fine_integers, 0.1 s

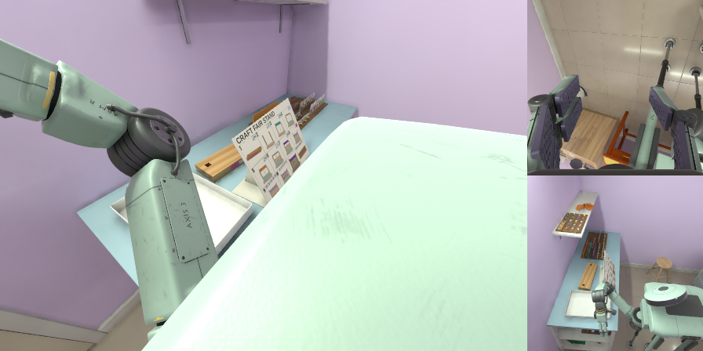R 487 164 425, -23 39 -89, -6 -92 -39, 75. Base. Head -56 42. Camera 202 -69 545, 41 -61 -67, -83 -56 0
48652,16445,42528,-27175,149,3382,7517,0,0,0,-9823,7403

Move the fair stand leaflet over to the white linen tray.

46297,13310,47028,-25092,-84,5276,3525,7,0,1,-9807,7402
